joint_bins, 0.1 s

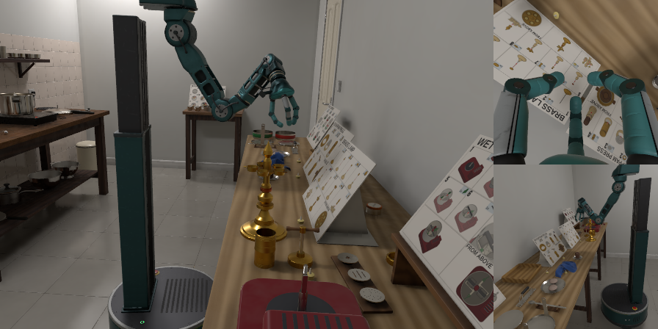R joints 16 26 116 -47 -105 -129, 487 -219 329, 24 -20 -95, 4 98 -19, 38, tips 0 -27 153, 24 14 152, -23 14 152. Torso joints 803. Base. Camera 194 -1569 535, 10 96 -26, 99 -10 4

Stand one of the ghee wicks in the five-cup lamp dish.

118 125 126 130 132 128 65 128 128 128 128 128 128 128 128 128 128 128 128 128
